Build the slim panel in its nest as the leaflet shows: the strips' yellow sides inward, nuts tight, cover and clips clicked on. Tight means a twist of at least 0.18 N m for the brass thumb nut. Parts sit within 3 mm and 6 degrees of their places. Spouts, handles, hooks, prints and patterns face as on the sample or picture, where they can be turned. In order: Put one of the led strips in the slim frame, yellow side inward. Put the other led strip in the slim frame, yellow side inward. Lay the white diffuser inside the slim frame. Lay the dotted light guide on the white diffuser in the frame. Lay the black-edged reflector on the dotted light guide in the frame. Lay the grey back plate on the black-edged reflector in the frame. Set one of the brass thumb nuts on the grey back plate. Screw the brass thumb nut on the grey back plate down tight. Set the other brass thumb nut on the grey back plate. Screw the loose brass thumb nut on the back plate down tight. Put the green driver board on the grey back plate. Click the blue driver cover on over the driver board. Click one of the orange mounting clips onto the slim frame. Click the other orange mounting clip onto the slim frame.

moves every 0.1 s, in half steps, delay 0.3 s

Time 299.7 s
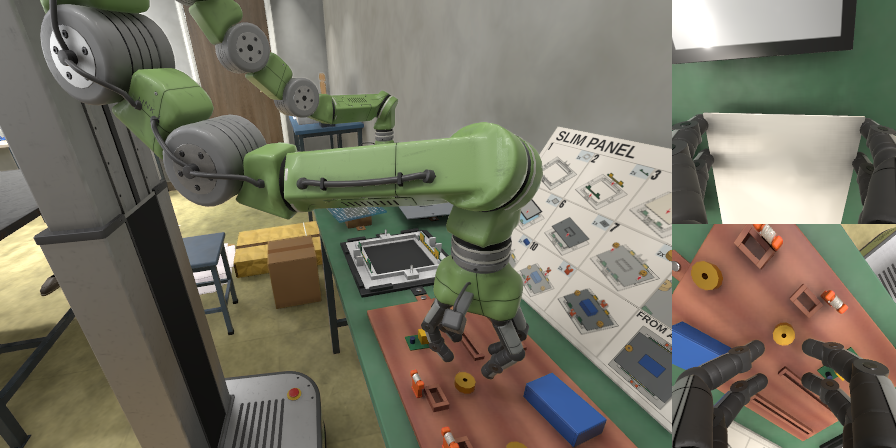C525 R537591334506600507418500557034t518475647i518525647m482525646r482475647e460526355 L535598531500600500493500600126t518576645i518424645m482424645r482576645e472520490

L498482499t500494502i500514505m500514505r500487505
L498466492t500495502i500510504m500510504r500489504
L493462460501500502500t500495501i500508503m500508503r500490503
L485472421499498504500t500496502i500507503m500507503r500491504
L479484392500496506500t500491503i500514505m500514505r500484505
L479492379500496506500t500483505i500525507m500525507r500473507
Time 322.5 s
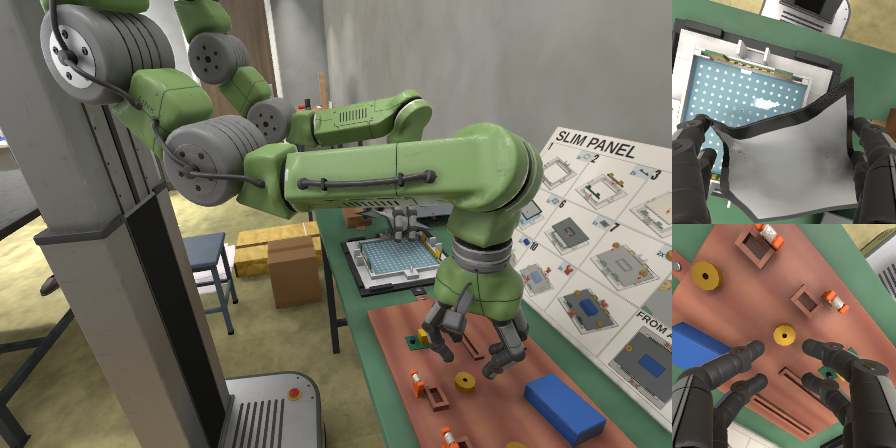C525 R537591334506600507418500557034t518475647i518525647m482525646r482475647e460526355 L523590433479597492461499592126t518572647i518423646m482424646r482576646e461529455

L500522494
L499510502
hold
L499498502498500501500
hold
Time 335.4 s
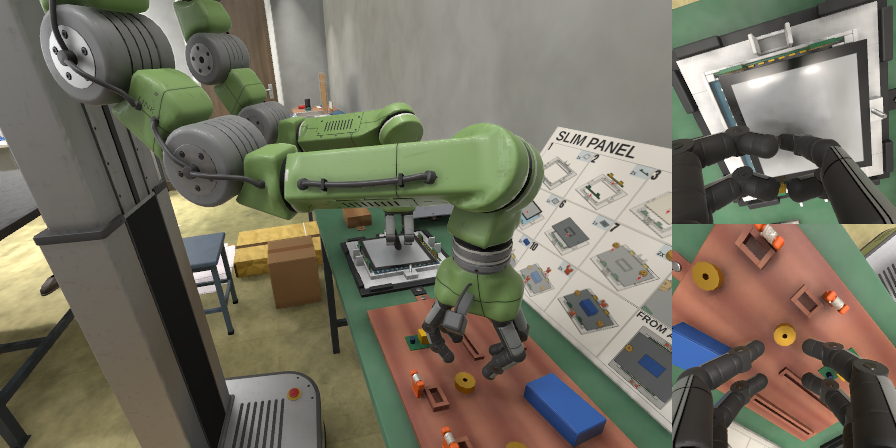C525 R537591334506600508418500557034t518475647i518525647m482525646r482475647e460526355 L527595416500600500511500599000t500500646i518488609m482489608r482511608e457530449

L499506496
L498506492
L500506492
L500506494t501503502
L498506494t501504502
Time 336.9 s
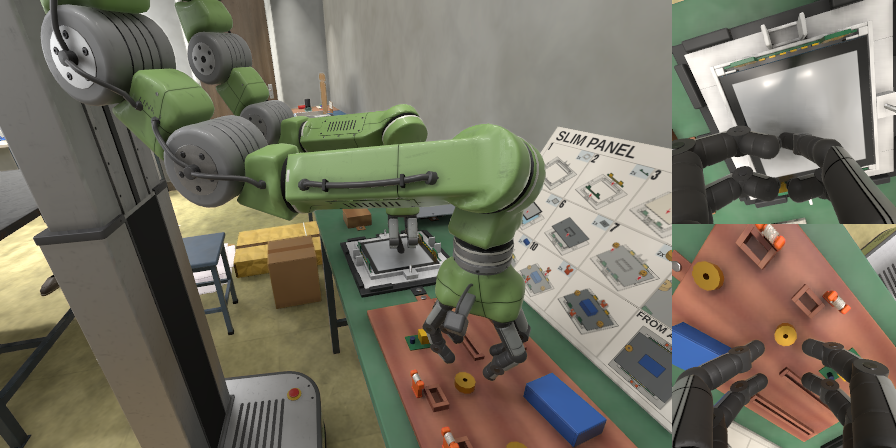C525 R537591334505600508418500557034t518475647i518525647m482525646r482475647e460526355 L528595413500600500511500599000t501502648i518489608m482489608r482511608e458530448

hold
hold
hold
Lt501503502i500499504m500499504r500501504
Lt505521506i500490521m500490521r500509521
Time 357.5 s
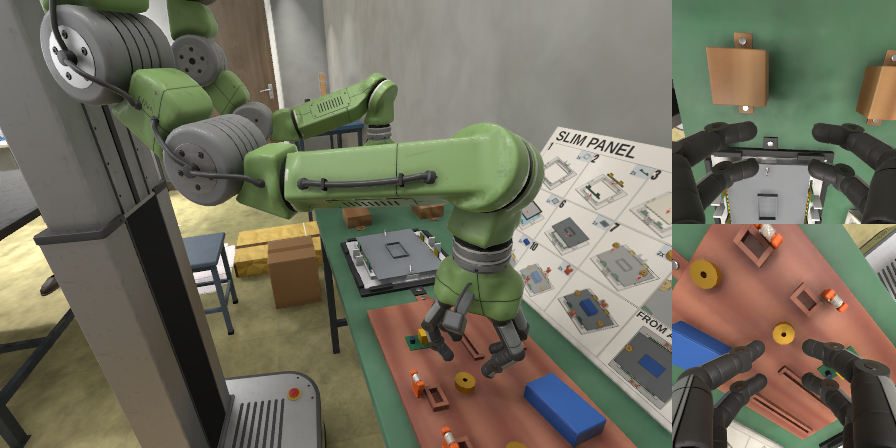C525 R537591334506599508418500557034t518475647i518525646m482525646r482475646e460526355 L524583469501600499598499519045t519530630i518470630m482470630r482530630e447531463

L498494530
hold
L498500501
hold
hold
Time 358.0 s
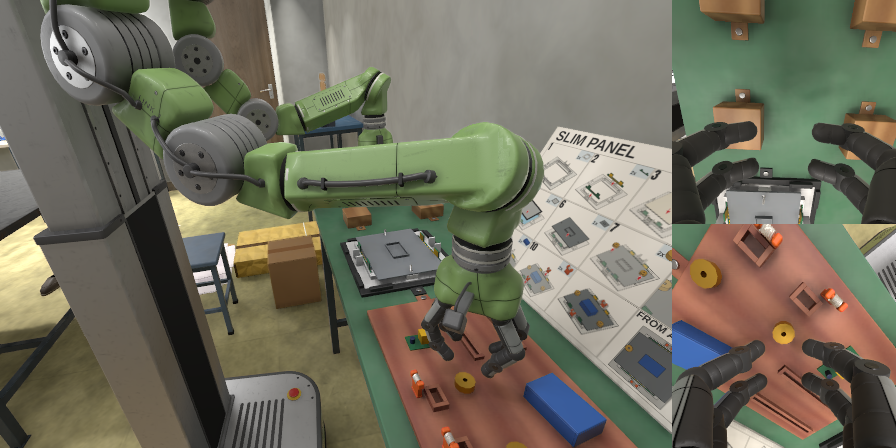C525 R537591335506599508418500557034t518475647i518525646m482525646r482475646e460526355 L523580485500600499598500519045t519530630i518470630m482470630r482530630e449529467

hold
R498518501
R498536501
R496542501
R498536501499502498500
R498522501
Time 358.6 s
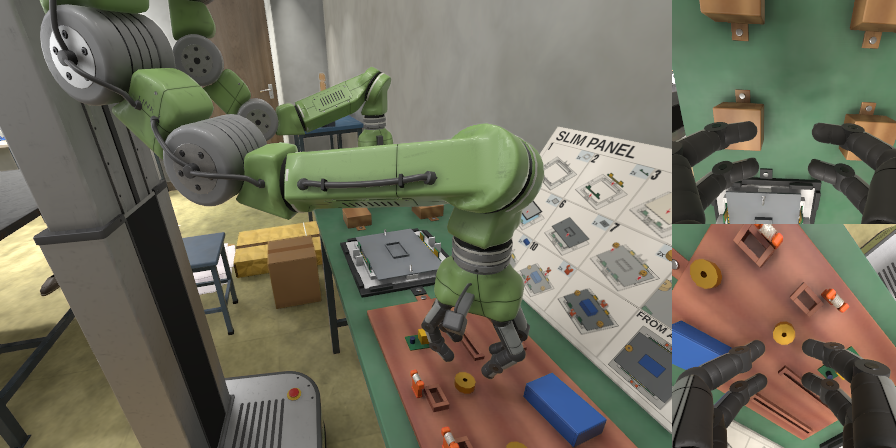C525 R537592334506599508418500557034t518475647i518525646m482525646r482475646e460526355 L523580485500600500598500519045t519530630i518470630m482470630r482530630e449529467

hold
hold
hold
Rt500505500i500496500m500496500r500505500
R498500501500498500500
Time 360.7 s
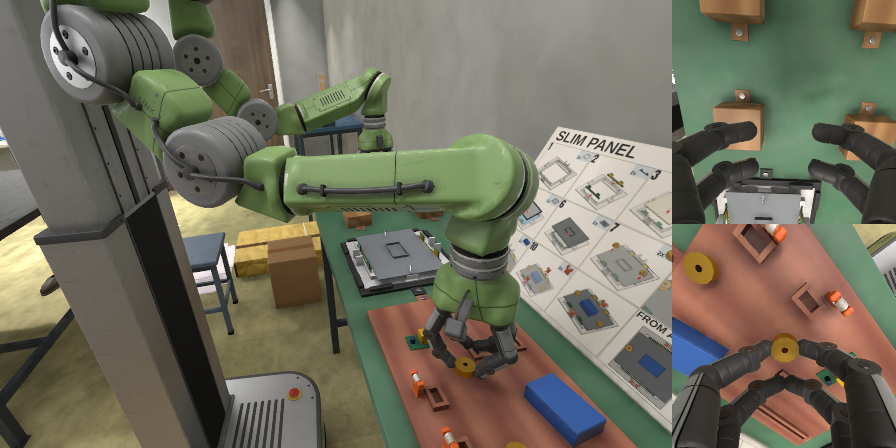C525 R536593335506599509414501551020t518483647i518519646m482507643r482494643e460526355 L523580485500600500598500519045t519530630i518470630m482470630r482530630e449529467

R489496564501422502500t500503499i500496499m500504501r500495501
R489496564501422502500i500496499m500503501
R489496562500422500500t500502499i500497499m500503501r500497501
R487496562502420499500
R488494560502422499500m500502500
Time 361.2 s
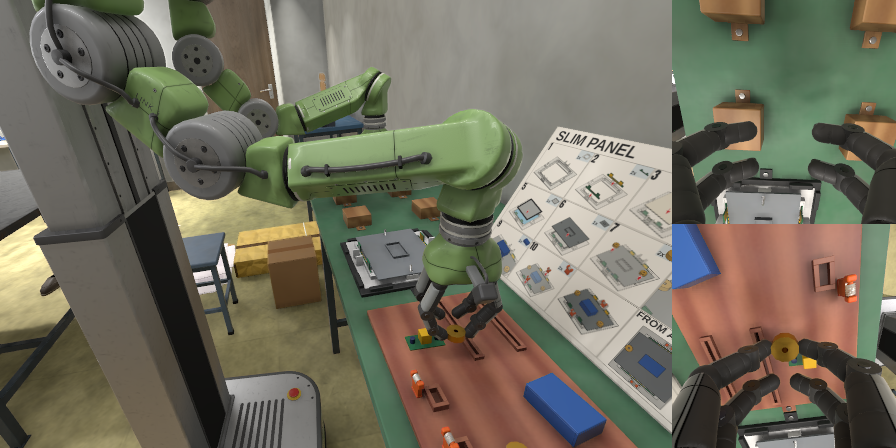C525 R534589349499600510400500492022t518482647i518520647m482514645r482487645e459525359 L523580485500600500598500519045t519530630i518470630m482470630r482530630e449529467

R488496560500422500500t500503499i500495499m500500499r500501500
R489496562500422500500t500504498i500494498m500499499r500502499
R489494564502422499500t500505499i500493498m500497500r500503499
R489494562502422501500t500506498i500492497m500496499r500504498
R489496562501422502500t500508497i500489496m500494498r500506497
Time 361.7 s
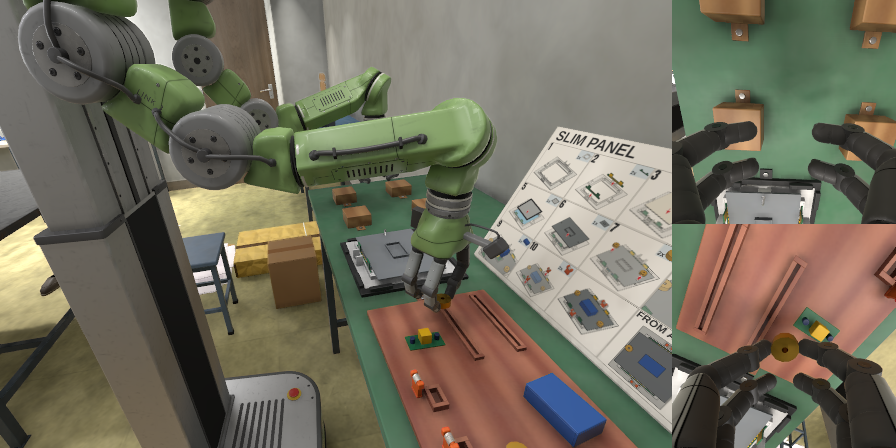C525 R531589365493600507431500428022t518482647i518520647m482516646r482484646e459523363 L523580485500600500598500519045t519530630i518470630m482470630r482530630e449529467

R487496562500422500500t500506498i500491497m500497499r500503499
R487494562502422499500t500505498i500493498m500501500r500500501
R486496560502422499500t500504499i500494498r500497501
R490496557502426499500t500503499i500495499m500503501r500497501
R491504546500438500500i500496499m500503501r500497501
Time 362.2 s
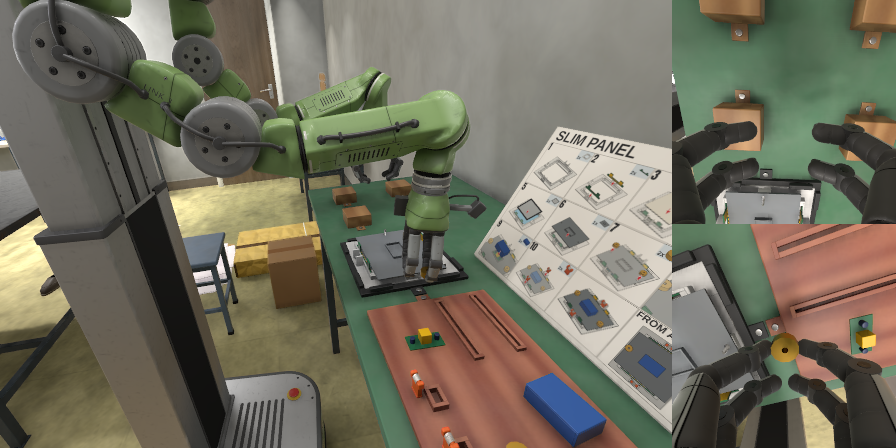C525 R529588382490599500496500400021t518483647i518520647m482511644r482490644e459521368 L523580485500600500598500519045t519530630i518470630m482470630r482530630e449529467

R493510533500452500500
R494518516502472499500i500495499
R498520507502488499500t500504499i500494498m500499500
R498514501m500499500r500501500
hold
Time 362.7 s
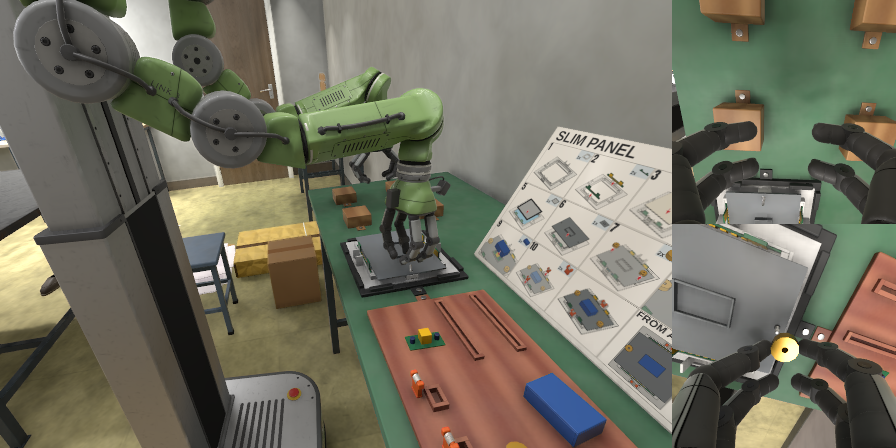C525 R527588394491599494551500414022t518482647i518520647m482514645r482487645e460519372 L523580485500600500598500519045t519530630i518470630m482470630r482530630e449529467

hold
Rt500503499i500496499m500501501r500499500
R498498499500496500500m500502501r500498500
R501498496502478499500i500497499r500497500
R502500493502458499500t500502499m500502500
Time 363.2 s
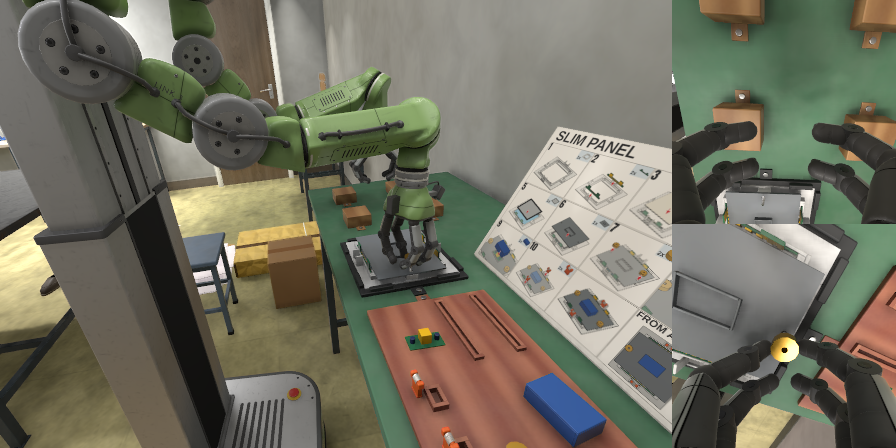C525 R526592396492599494559500419022t518482647i518520647m482514645r482487645e460520373 L523580485500600500598500519045t519530630i518470630m482470630r482530630e449529467

R502500493502448499500
R503500495500450500500t500504499i500494499m500499500r500501500
R501506496500468500500t500507498i500490497m500494498r500506498
R499512498t500509497i500487496m500491497r500510497
R498516499t500508497i500488496m500493498r500507498
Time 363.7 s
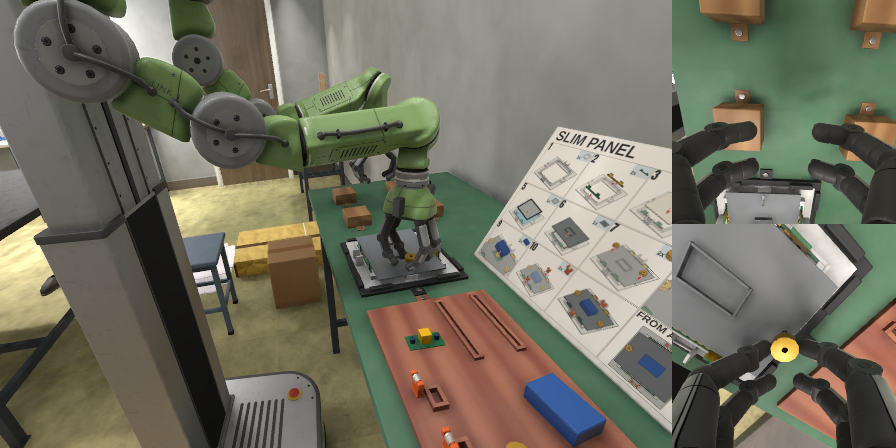C525 R527592395494600493580501440022t518482647i518520647m482516646r482484646e459520373 L523580485500600500598500519045t519530630i518470630m482470630r482530630e449529467

R500516500t500506498i500491497m500499500r500501500
R499512498t500505498i500493498m500504501r500496501
R498506499t500504499i500494499m500505502r500495502
Rt500503499i500495499m500505502r500495502
Ri500496498m500504501r500496501
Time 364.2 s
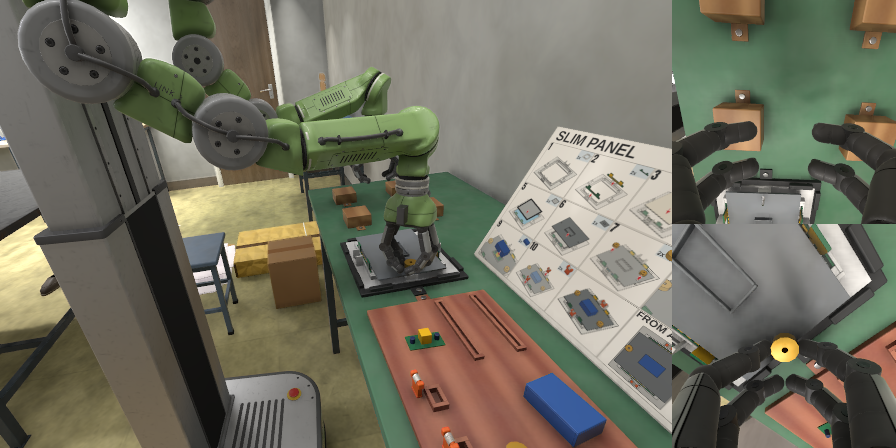C525 R528595395494600492585501448021t518483647i518520647m482509644r482492644e460520373 L523580485500600500598500519045t519530630i518470630m482470630r482530630e449529467

Rt500502499i500496499r500497501
Ri500497499m500502500
Rt500503499i500496499
Rt500505499i500492498m500497499r500503499
R498500499t500507498i500489497m500494498r500506498
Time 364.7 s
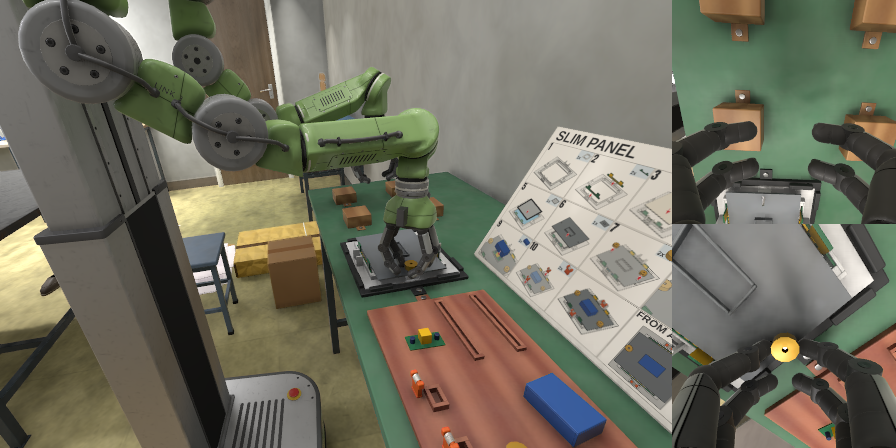C525 R527596395494600492585501448022t518482647i518520647m482515646r482486645e459521373 L523580485500600500598500519045t519530630i518470630m482470630r482530630e449529467

hold
Rt500505498i500492497m500498499r500502499
Rt500504499i500494498m500502501r500498501
Rt500503499i500495498m500504501r500496501
Ri500495499r500496501
R498500499500504500500t500501499i500498499m500501500r500499500
R496500499500516500500t500501500i500499500m500498499r500503499
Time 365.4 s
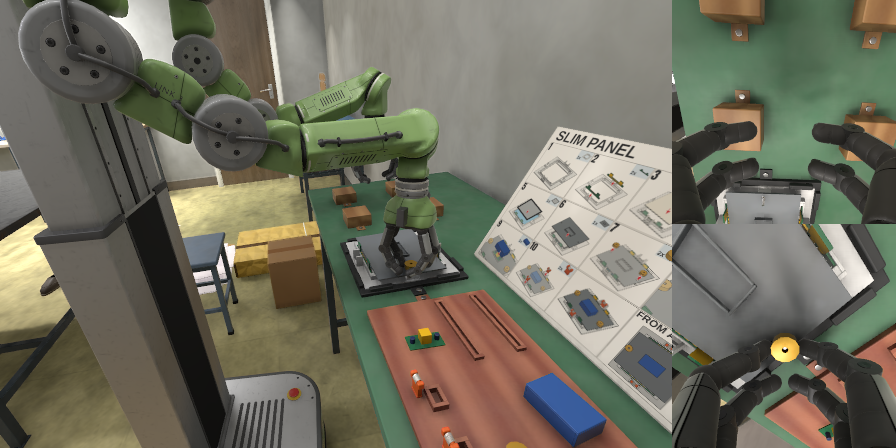C525 R527596395494600493585501448021t518483647i518520647m482512645r482489645e459521373 L523580485500600500598500519045t519530630i518470630m482470630r482530630e449529467

R494500502500536500500t500499500i500501500m500498499r500502499
R493500504500560500500
R492500509500584500500
R491500513500604500500
R496498516500614500500t500501500i500499500
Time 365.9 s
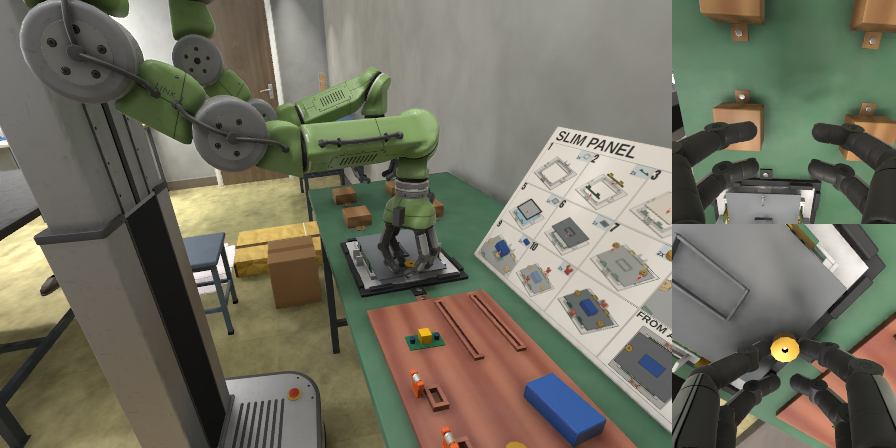C525 R527596395493600493578501437023t518482647i518521647m482513644r482488644e460521373 L523580485500600500598500519045t519530630i518470630m482470630r482530630e449529467

R498498515500616500500
R500498515499618498500i500498500
R504498515499618498500
R508498512500618500500i500498500
R511498509502618499500t501502499
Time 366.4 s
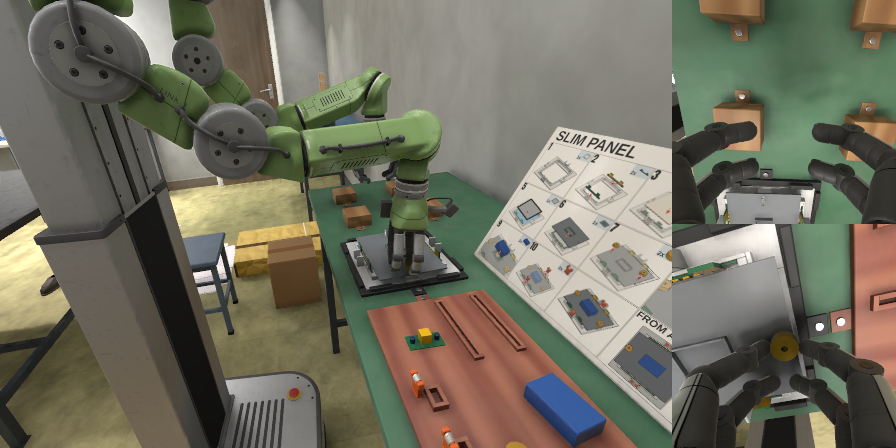C525 R526596399490600501497501400025t518481647i518521647m482513644r482489644e459523372 L523580485500600500598500519045t519530630i518470630m482470630r482530630e449529467

R514500506499618498500
R514500504500620500500
R515498500500618500500t500503499
R513498496500618500500
R512500492499618498500
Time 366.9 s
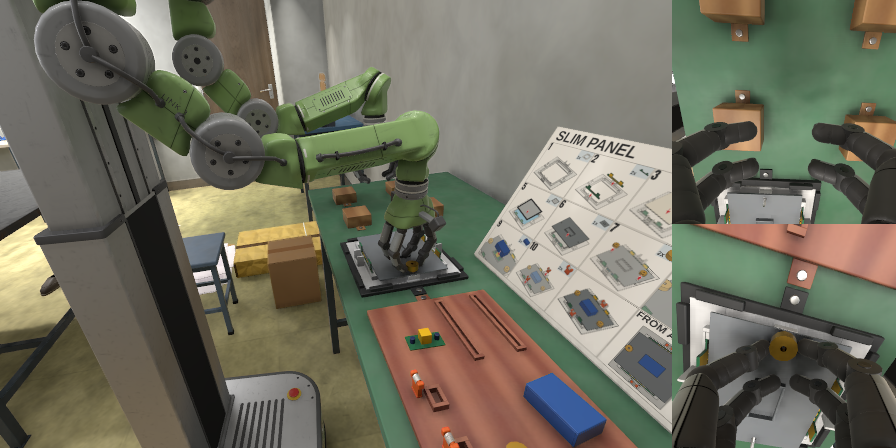C525 R529596403498600509406501465023t519481647i518520647m482513644r482489644e458527372 L523580485500600500598500519045t519530630i518470630m482470630r482530630e449529467

R511500488499620498500i500498499
R508500485500618500500t500503499
R506498484500618500500
R503498482500618500500t501503499
R499500482500618500500i500497499
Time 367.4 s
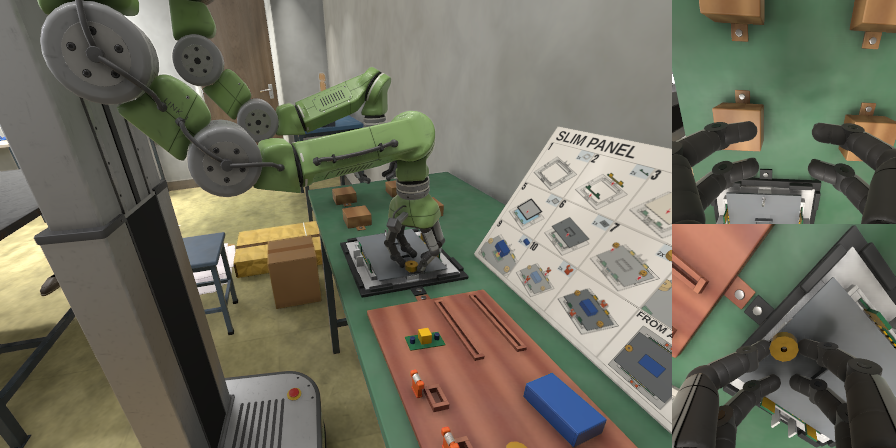C525 R533596401507600506425501567023t518481647i518520647m482513644r482489644e456529371 L523580485500600500598500519045t519530630i518470630m482470630r482530630e449529467

R495500483500618500500
R491498484500618500500
R487498485500618500500t500504499
R486498487500620500500i500496499
R483500490501620502500
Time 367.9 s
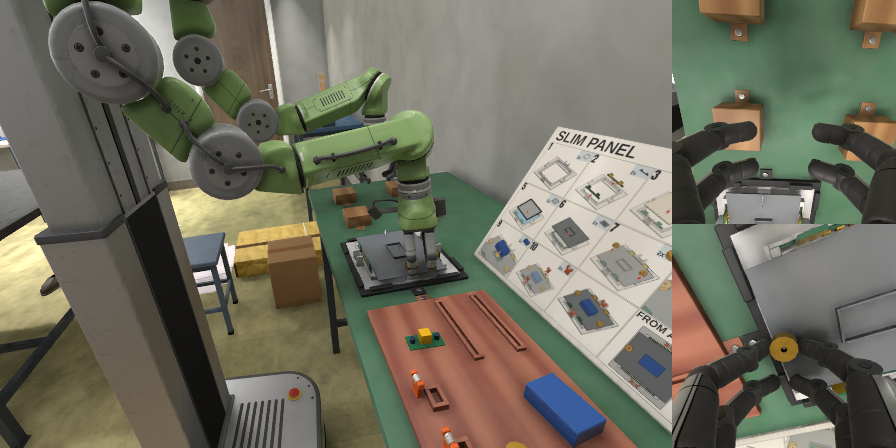C525 R535596397509600497523501597023t519481647i518520646m482513644r482489644e456530371 L523580485500600500598500519045t519530630i518470630m482470630r482530630e449529467

R481498493501618502500
R482498495500606500500t500503499i500495499
R485498498500588500500
R490498501500560500500
Rt500502499i500494499
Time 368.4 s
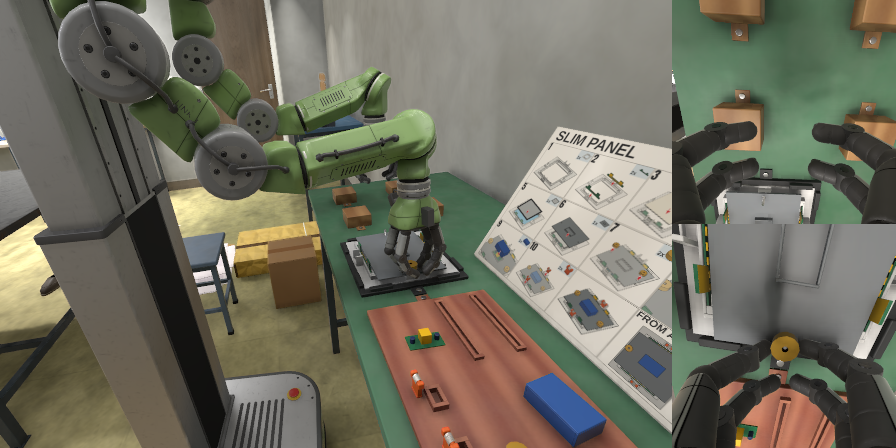C525 R531596394501600491597501526022t519482647i518521647m482513644r482489644e458531372 L523580485500600500598500519045t519530630i518470630m482470630r482530630e449529467

R498498501500506500500
Ri500494499
Rt501503499
R498498499500496500500t501496500i500500499m500506501r500494501
R498498499500490500500t501494499i500503499m500510502r500489502
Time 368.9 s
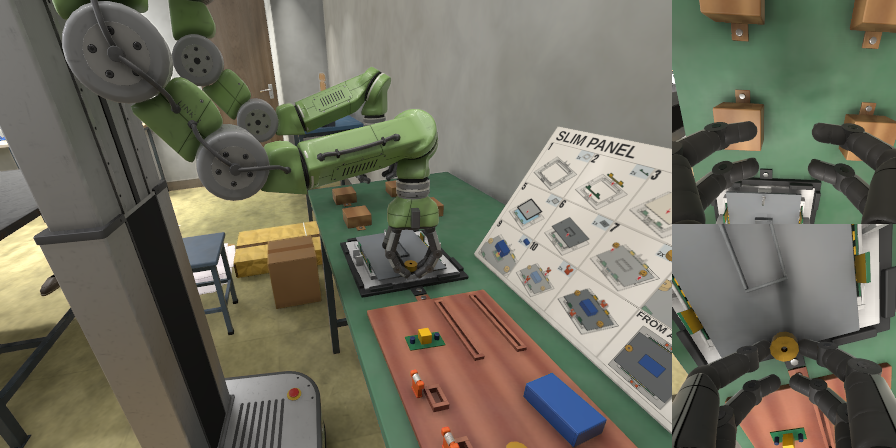C525 R529596394498600491600501491022t518482647i518520647m482513644r482489644e458531372 L523580485500600500598500519045t519530630i518470630m482470630r482530630e449529467

R500498500500474500500t500493499i500504499m500510502r500489502
R504498501500452500500t499496499i500504499m500507501r500492501
R509496502500426500500t499499501i500503500m500504501
R511496503500400500500t500500501
R512496507500386500500r500498501
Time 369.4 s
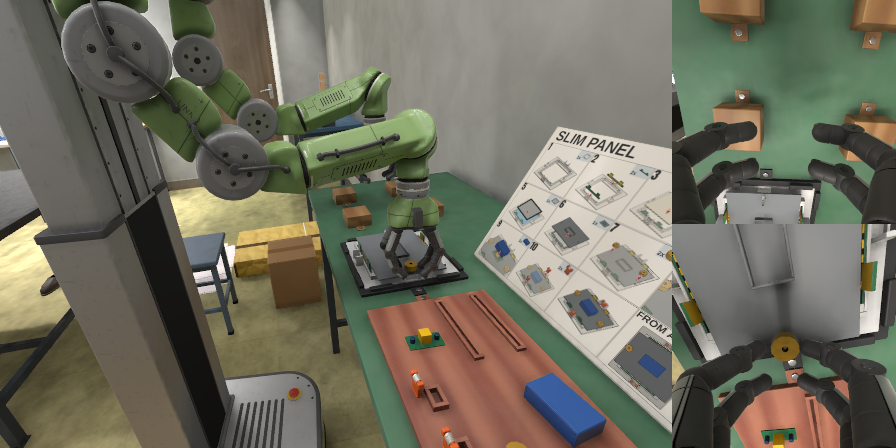C525 R530596394499600490600501504032t519475646i518523646m482522646r482479646e458531372 L523580485500600500598500519045t519530630i518470630m482470630r482530630e449529467

R511498509500382500500m500501500
R508498512500382500500e495490497 Le502502499
R506498515500380500500
R503500516500380500500
R498500515500380500500
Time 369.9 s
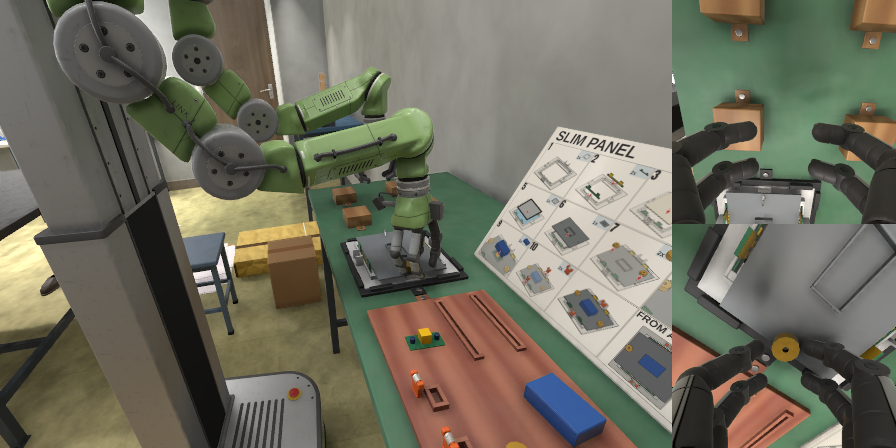C525 R533596396507600494555501584034t519475647i518525646m482524647r482475647e457531372 L523580485500600500598500519045t519530630i518470630m482470630r482530630e449529467

R494498514500380500500
R491498513500380500500
R489500512500380500500
R486500508501380502500
R483498507501382502500
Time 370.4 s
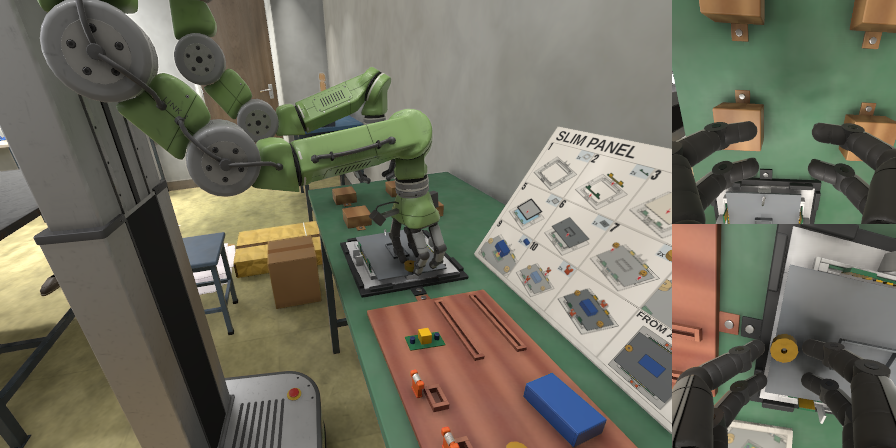C525 R533595400509600503451502587034t519475647i518525646m482525647r482475647e456529371 L523580485500600500598500519045t519530630i518470630m482470630r482530630e449530467

R482498503500382500500
R483500499502380499500
R482500497500380500500
R484498494500380500500
R485498490500380500500
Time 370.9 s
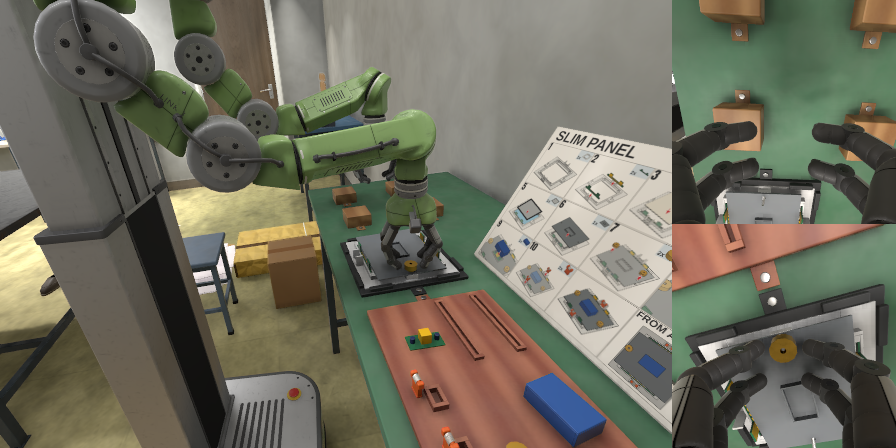C525 R530596402501600509400501497034t519475647i518525646m482525647r482475647e456527371 L523580485500600500598500519045t519530630i518470630m482470630r482530630e449530467

R488500487500380500500
R489500484500380500500
R493498483500380500500
R497498484500380500500
R502500485500382500500
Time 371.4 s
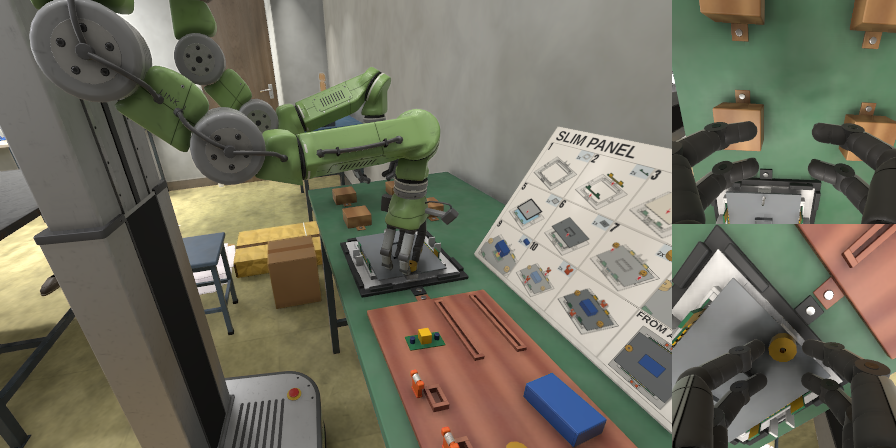C525 R526596400492600505457501410034t519475647i518525646m482525647r482475647e458525372 L523580485500600500598500519045t519530630i518470630m482470630r482530630e449530467

R504502484500380500500e507482504 Le502502499
R506502486500392500500
R507502490500412500500
R504502493500442500500
R501500496500472500500
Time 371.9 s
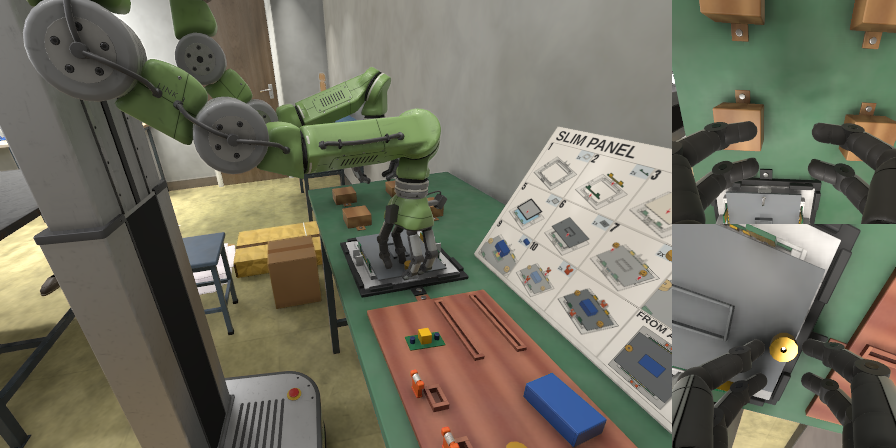C525 R526596396492600495561501420034t519475647i518525646m482525647r482475647e460521373 L523580485500600500598500519045t519530630i518470630m482470630r482530630e449530467

hold
hold
R498498501500504500500t500504500i500498501m500497500r500504500
R498498501500510500500t500506500i500496501m500495500r500506500
R496500501500520500500r500506499
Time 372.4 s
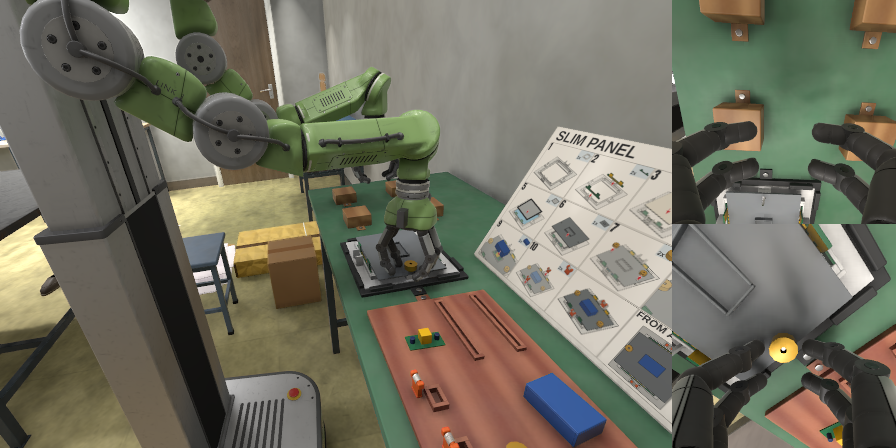C525 R527597395494600493585501447034t519475647i518525646m482525647r482475647e460520373 L523580485500600500598500519045t519530630i518470630m482470630r482530630e449530467

R494500502500532500500t500504500i500494500m500495500r500505500
R493498504499554498500t500507498i500490497m500491498r500510497
R492498509499576498500t500514494i500480492m500482493r500519492
R493498510500596500500t500510496i500487495m500489496r500512495
R494498514502610499500t500507498i500491497m500498499r500502499
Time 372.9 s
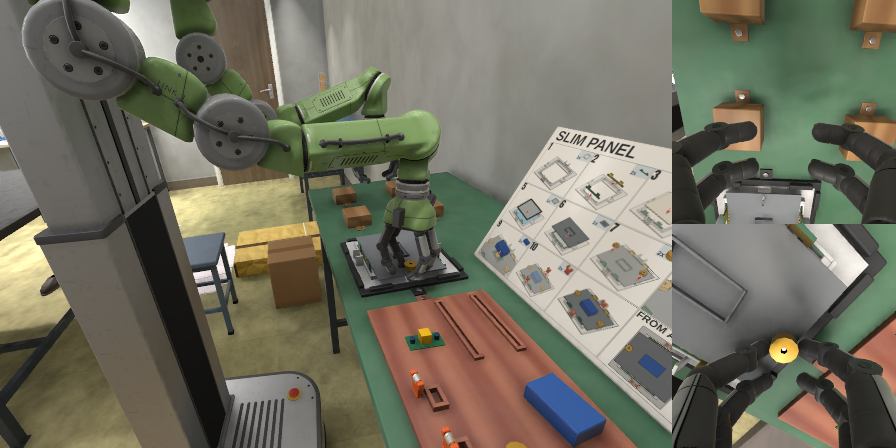C525 R527597395492600494573501432024t519481647i518521647m482519646r482481647e460520373 L523580485500600500598500519045t519530630i518470630m482470630r482530630e449530467

R496498516502616499500t500505499i500494498m500505502r500495503
R500498515500616500500t500503499i500495498m500506502r500494503
R502498514500616500500t500503499i500497499m500506502r500494502
R506498513499616498500t500502499i500498500m500506502r500495502
R507498510500616500500i500499499r500496501
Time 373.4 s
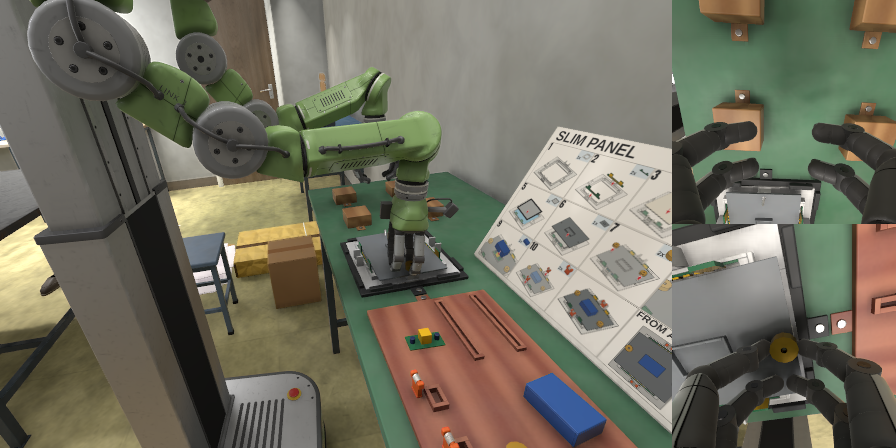C525 R526597399491600502489501401022t519481647i518519646m482511644r482491644e459523372 L523580485500600500598500519045t519530630i518470630m482470630r482530630e449530467

R510498507500616500500t500504499i500496499m500501500r500499500
R512498505500616500500t500505498i500494498m500497499r500503499
R513498502500616500500t500508497i500490497m500493498r500506498
R515498500500616500500m500493498r500506498
R513498496499618498500t500509497i500490497m500494498r500506498
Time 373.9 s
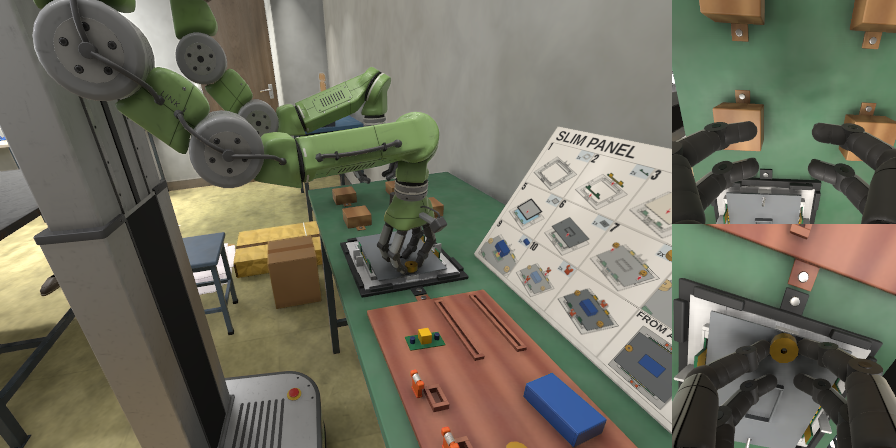C525 R528597402497600509408501461023t518481647i518520646m482516645r482485645e458526371 L523580485500600500598500519045t519530630i518470630m482470630r482530630e449530467

R510498493499618498500t500508498i500491498m500498500r500502500
R509498489500616500500t500506498i500493498m500502501r500499501
R507498488500616500500t501505499i499496499m500505502r500496502
R504498486500616500500t501504499i499497499m500505502r500495502
R502498485500616500500i499498499m500505501r500495501
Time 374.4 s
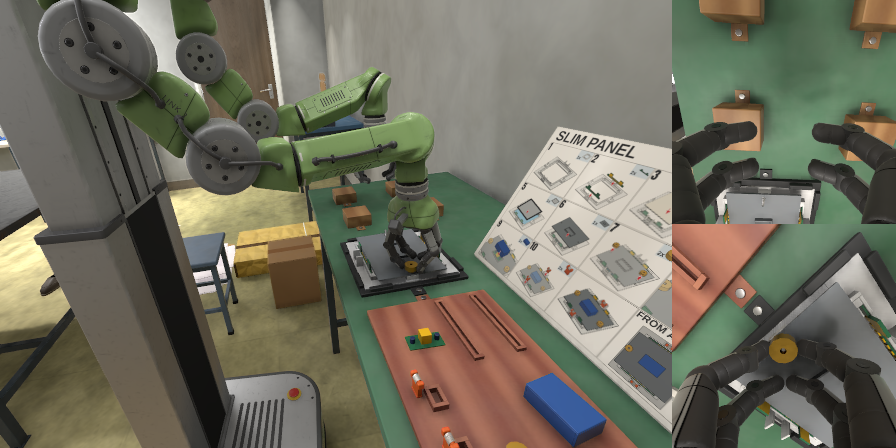C525 R533597402507600507421501562021t518481647i518519647m482509644r482492643e456528371 L523580485500600500598500519045t519530630i518470630m482470630r482530630e449530467

R497500484500618500500t500504499i499499500r500496501
R493498483500616500500i499499500m500503501
R491498484500616500500t500503499r500498501
R490498486500616500500i499498499
R486500489500616500500i499498499m500501500r500498500
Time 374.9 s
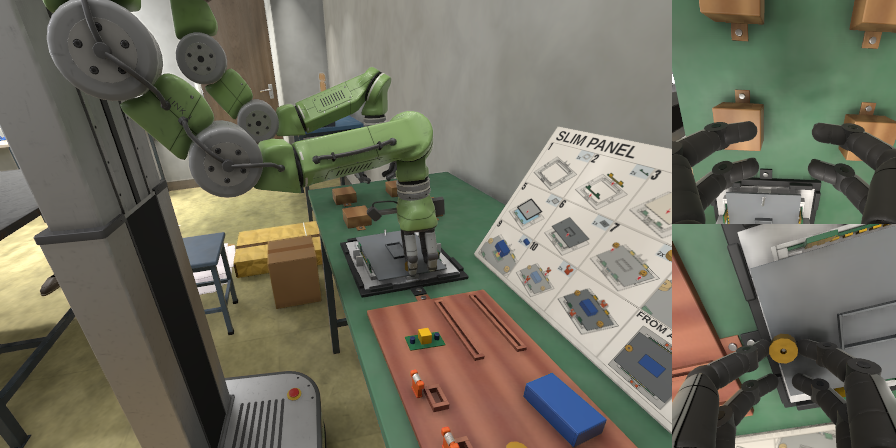C525 R534597397509600497516501599023t518481647i518520647m482516645r482486646e456529372 L523580485500600500598500519045t519530630i518470630m482470630r482530630e449530467

R485500492500618500500t500502499m500501500
R484498494500614500500
R484498496500596500500m500501500
R487498498500574500500t501503499i499495499m500498500r500502500
R494498500500542500500t501505499i499493498m500496499r500505499
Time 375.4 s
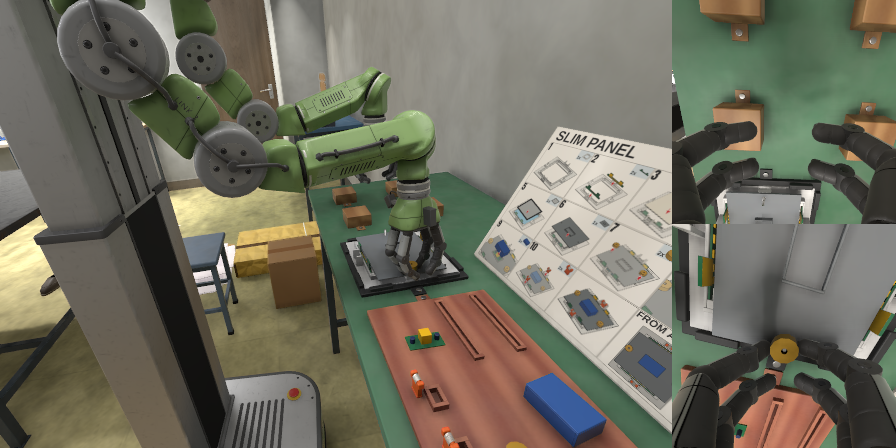C525 R532597394503600491590501544023t518482647i518520647m482517646r482484646e458530372 L523580485500600500598500519045t519530630i518470630m482470630r482530630e449530467

R498498499500516500500t500506498i499491497m500495498r500506498
Rt500505498i499493498r500504499
Ri499495499m500499500r500501500
Rt500503499i499496499m500502501r500498501
Ri499497499m500503501r500497501
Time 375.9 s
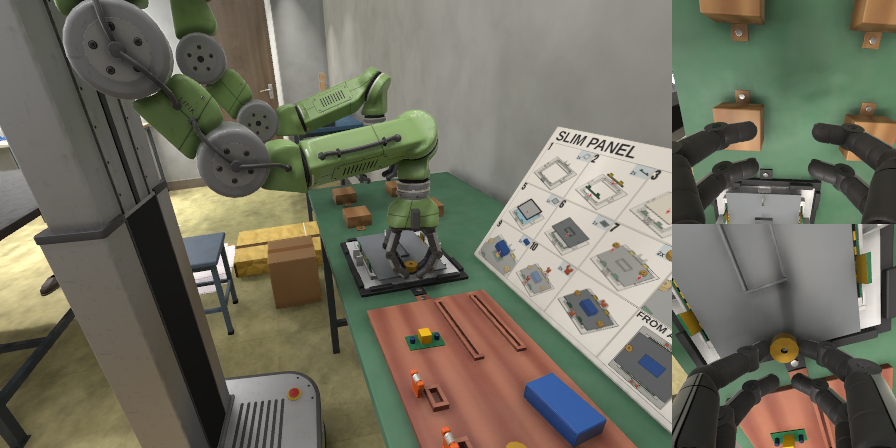C525 R529597394498600491599502490022t518482647i518520647m482514645r482488645e459530373 L523580485500600500598500519045t519530630i518470630m482470630r482530630e449530467

Ri499497499r500497501
R500498500t500503499i499497499
Ri499497499m500502500r500498500
Rt500502499
hold
Rt500504499i499496499m500499500r500501500
R498498499502496499500t500502500i500498500m500499500r500501500
R499498498502490499500t500501500i500501500r500501500
R502496499500474500500t500499500m500501500r500499500
R506496500500452500500t500498500i500502500m500503500r500497500
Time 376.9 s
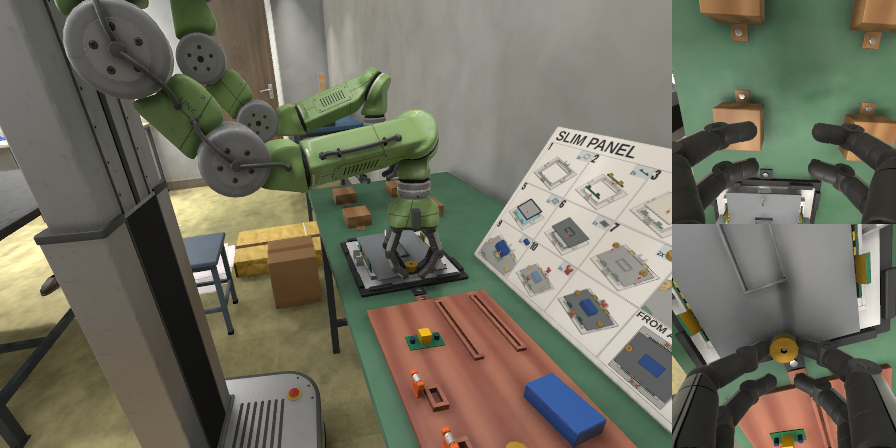C525 R530597394498600490600501490023t518481647i518520647m482517646r482485646e459530373 L523580485500600500598500519045t519530630i518470630m482470630r482530630e449530467

R509496502500426500500t500497500i500502500m500504500r500496500
R511496503500402500500t500497500i500503500m500504500r500496500
R510496507500386500500t500496500i500503500m500505501r500493501
R509496510500382500500m500504501r500494501
R507498510500382500500m500504501r500495501
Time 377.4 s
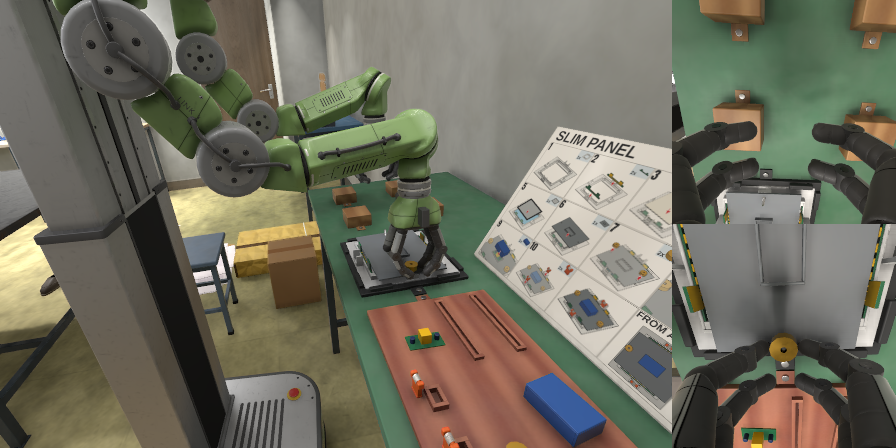C525 R531596394500600491599501517026t518479647i518522647m482518646r482484646e458530372 L523580485500600500598500519045t519530630i518470630m482470630r482530630e449530467

R506500513500380500500t500499499r500497500
R503500516500380500500
R496500516500380500500
R494498514502380499500
R491498513502380499500
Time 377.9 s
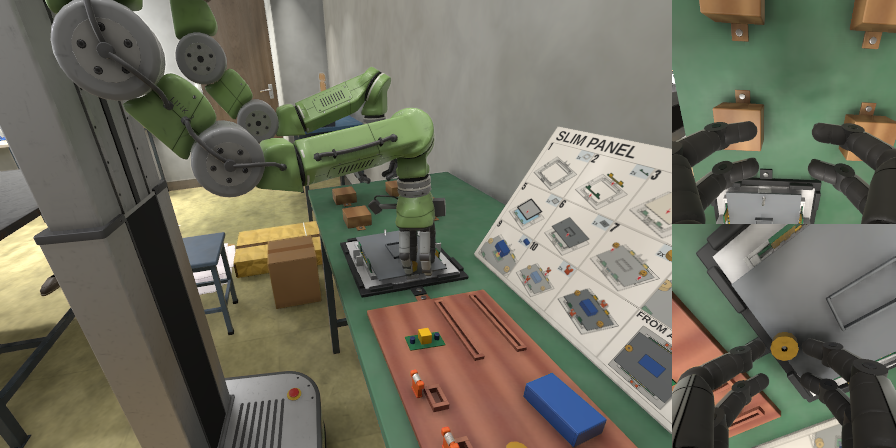C525 R534596397508600496525501597034t518475647i518525647m482524647r482476647e457529372 L523580485500600500598500519045t519530630i518470630m482470630r482530630e449530467

R489498512500380500500
R486498510500380500500
R483500507500380500500
R482498503500380500500
R481500499500380500500
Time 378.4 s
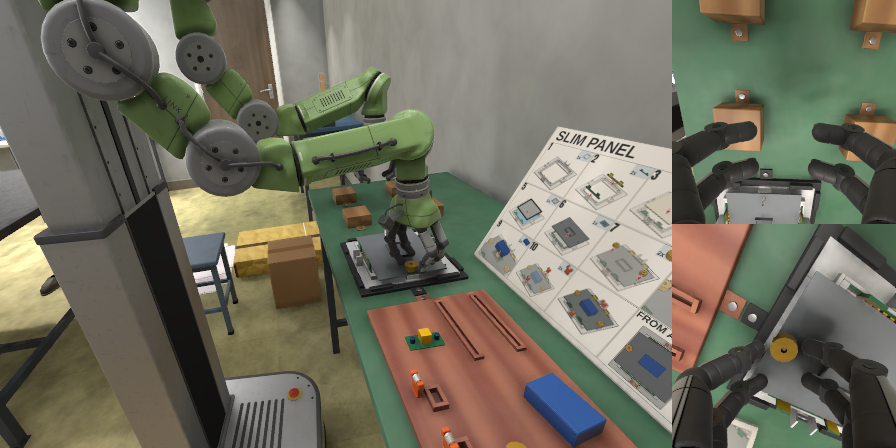C525 R533596401507600506425501566034t518475646i518525647m482525647r482475646e456529371 L523580485500600500598500519045t519530630i518470630m482470630r482530630e449530467

R482498495500380500500
R483498492500380500500
R486498489500380500500
R488498487500380500500
R491500484500380500500
